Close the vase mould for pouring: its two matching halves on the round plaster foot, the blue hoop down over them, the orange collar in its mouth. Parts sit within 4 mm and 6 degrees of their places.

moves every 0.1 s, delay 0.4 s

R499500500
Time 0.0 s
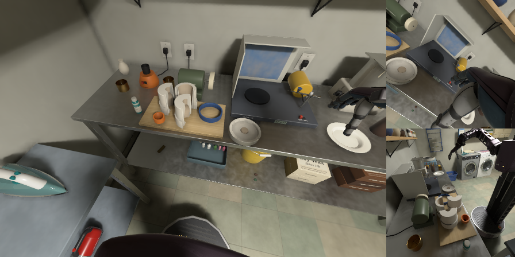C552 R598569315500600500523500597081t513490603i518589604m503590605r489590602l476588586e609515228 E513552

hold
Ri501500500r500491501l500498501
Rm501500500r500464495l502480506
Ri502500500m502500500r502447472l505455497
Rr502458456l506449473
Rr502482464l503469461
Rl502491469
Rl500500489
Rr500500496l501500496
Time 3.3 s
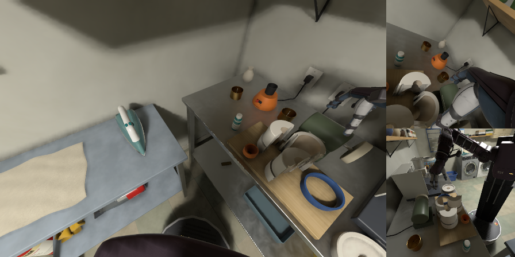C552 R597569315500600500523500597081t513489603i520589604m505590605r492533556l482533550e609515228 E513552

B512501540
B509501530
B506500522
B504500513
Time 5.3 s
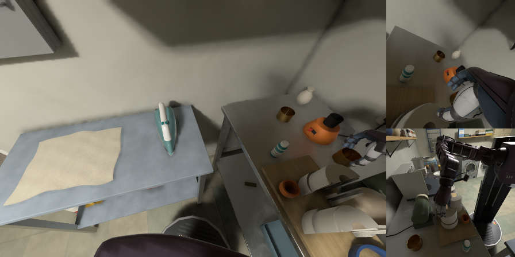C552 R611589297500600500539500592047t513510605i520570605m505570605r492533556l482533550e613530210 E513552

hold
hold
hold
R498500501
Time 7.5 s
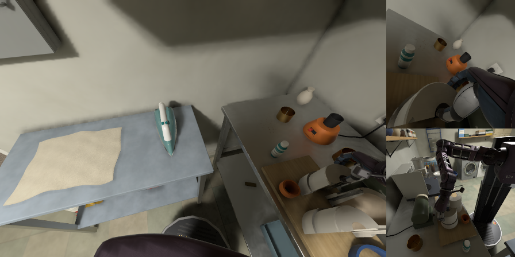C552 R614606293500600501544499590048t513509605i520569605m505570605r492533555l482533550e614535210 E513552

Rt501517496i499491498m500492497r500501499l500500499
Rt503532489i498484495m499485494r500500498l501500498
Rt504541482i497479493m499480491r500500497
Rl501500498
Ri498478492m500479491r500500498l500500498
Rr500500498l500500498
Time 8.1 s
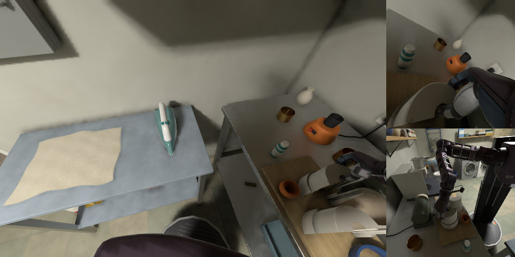C552 R614606293500600500544499590032t513516605i520561606m505561605r492534555l482533550e614535210 E513552

Rt504537484i498478493m500480492r500500498l500500498
Rt503534486i498481494m499482493r500500498
Rt502531488i498483495m499484494r500500498l500501498
R499496501501499502500t502528491i498485496m499486495r500501498
R499490500503499507500t501526491l500501498
R500479500505500508500t501526492i498486496m499487495r500501499
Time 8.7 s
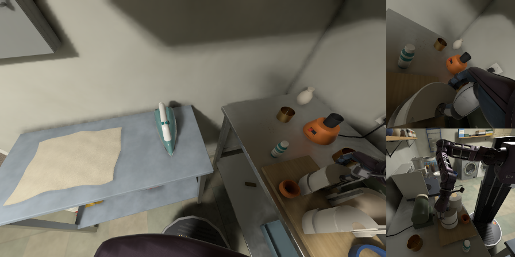C552 R614606293500600500544500590030t513517605i520560605m506560605r492533551l482533546e614535210 E513552

R500466499504500507500t501525493i498486497m499487496r500501499
R499456500503500505500t503526492l500501499
R498448500
R499446500
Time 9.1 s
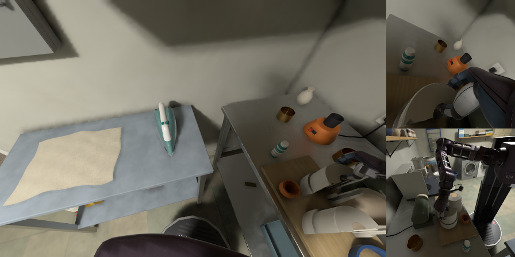C552 R614604293494600503543500590031t513517604i520560605m506560605r492534549l482534544e613533210 E513552

R498449500t504528491i499487496r500501499
R498459500t504530490i499486495m500487495
R499470500i499486496
R499482500m499486495
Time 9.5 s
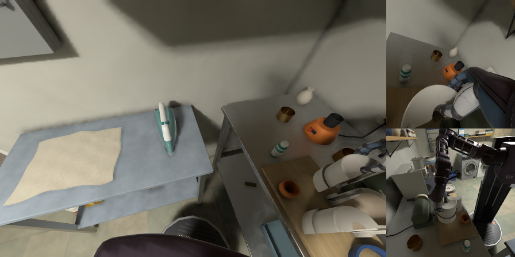C552 R614586293489599506543499590031t512516605i520559606m505560605r492535548l482535543e608521206 E513552

Rt504532489i498485496
hold
hold
Rt505531489
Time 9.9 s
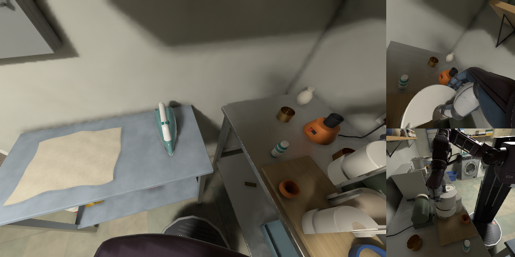C552 R614571293489599506543499590031t512516605i521559605m506560605r492536547l482535543e604515203 E513552

hold
hold
hold
B498499501
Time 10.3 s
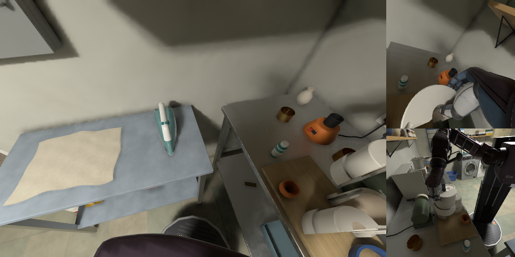C552 R614570293489599506543499590030t512516605i520559606m505560605r492536547l482535543e604515203 E513552

B493497503
B486494506
Rt503530490 B478490508
B470487511
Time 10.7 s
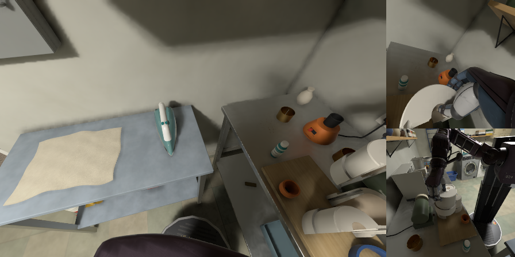C552 R614570293489599506543499590030t513516604i520559606m505560605r492536547l482535543e604515203 E513552

B463484513
R498498498t503528491i498486496m500487496 B457481515
Rm500488496 B451478517
Rt503527492 B446476520
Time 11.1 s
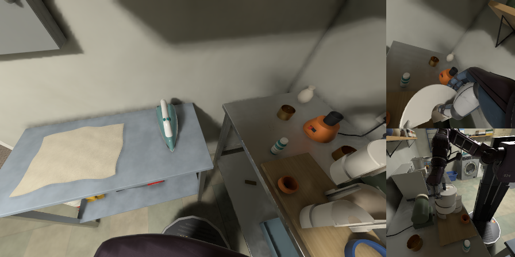C552 R614570293489599506543499590030t513516605i520559606m505559605r492536547l482535543e604515203 E513552

Ri498487496 B441473521
Rt503526492 B437471523
B435470524
B434470524
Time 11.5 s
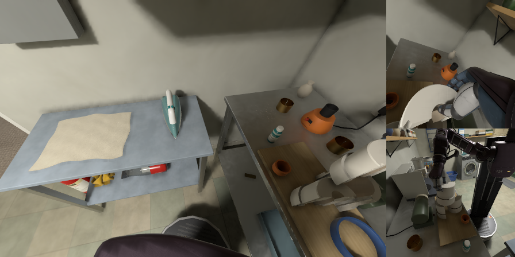C552 R614570293489599506543499590031t513516605i520559606m505560605r492536547l482535543e604515205 E513552

Rt503531489i499485495m500486495 B433470524
Rt503532489i498484495 B432470524
Ri498484495 B433470524
Rt504533488 B435471523
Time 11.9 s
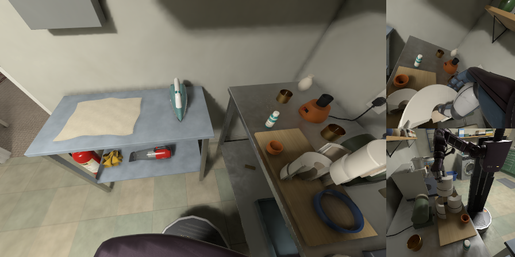C552 R614570293489599506543499590031t513516605i520559605m505560605r492536547l482535543e604515206 E513552

B439472522
Rt504531489 B443474521
B448476519
Rt504530490i499485496m499487496 B452479517
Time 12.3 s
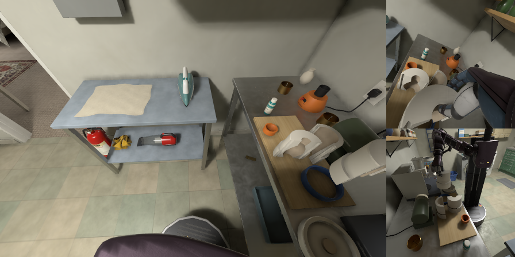C552 R614570293489599506543499590030t512516605i519559605m505560605r492536547l482535543e604515206 E513552

Rt504532489m499486495 B458481515
B464484513
Rt504530490 B471487510
Rt504529491m500487496 B479491507
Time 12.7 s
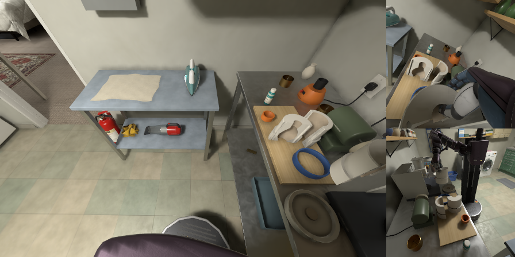C552 R614570293489599506543499590030t512516605i520559605m505560605r492536547l482535543e604515205 E513552

Rt504528491i498486496 B487494505
Rm500488496
Rt503527492
Rt503530490i498485496m499487496
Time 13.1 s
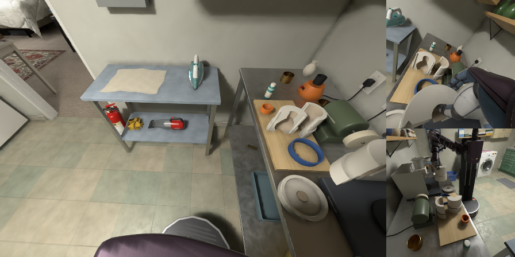C552 R614570293489599507543499590030t512516605i520559605m505560605r492536547l482535543e604515205 E513552

hold
hold
hold
Rt503529491
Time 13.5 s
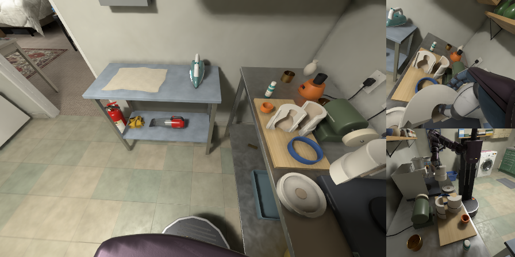C552 R614570293489599506543499590031t513516605i520559605m505560605r492536547l482535543e604515203 E513552

Rt503528492i498486496m500488496
hold
Rt503526492m500489496
Ri499487496
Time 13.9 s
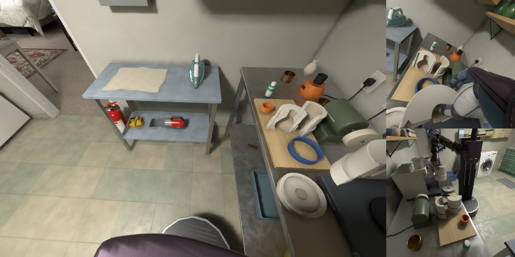C552 R614570293489599506543499590031t513516605i520559606m505560605r492536547l482535543e604515203 E513552

R495499500500498500500
R488502500500493500500t503528491i499486496m500488496
R482506500500488500500t503531490i498485496m500487496
R477510499499485500500t504531489i498484495
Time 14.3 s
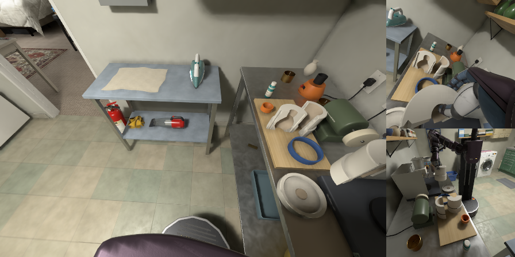C552 R614570293489599506543499590031t513516605i519559606m505560605r492536547l482535543e604515203 E513552

R475514499499484500500t503530490
R474519499499483501500t503529491i499485496
R476525500500485501500t503528491
R479533500500487500500i498486496m500488496
